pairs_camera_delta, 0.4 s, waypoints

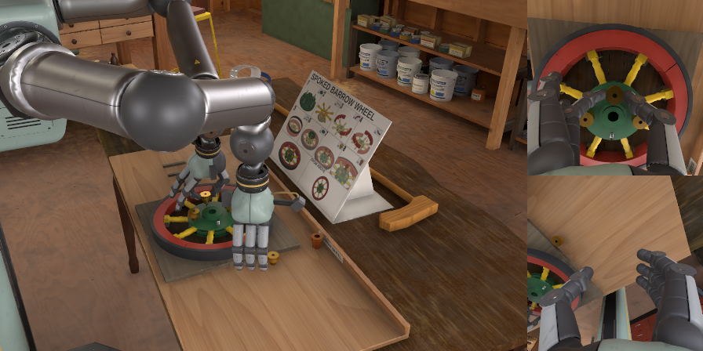R -19 145 1080, 1 87 50, -10 49 -86, 64, tips 0 -42 145, 23 40 146, 0 40 146, -23 40 147. L -147 45 1416, -10 71 70, 92 -20 33, 21, tips 0 20 144, 23 -81 144, 0 -19 146, -23 -78 145. Base. Camera 1587, 0 -87 -49

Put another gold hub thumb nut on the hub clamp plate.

R: position x=+0 y=+0 z=+0 rotation rx=+0.0 ry=+0.0 rz=+0.1 grip=-1 thumb thumb_x=+0 thumb_y=-1 thumb_z=+0 index index_x=+0 index_y=+0 index_z=+0 middle middle_x=+0 middle_y=+0 middle_z=+0 ring ring_x=+0 ring_y=+0 ring_z=+0 | L: position x=+2 y=+1 z=+1 rotation rx=+0.0 ry=-0.2 rz=+0.0 grip=-15 thumb thumb_x=+0 thumb_y=-10 thumb_z=-3 index index_x=+0 index_y=+0 index_z=+0 middle middle_x=+0 middle_y=+16 middle_z=-6 ring ring_x=+0 ring_y=+0 ring_z=+0 | base forward=+0 left=+0 turn_left=+0.0
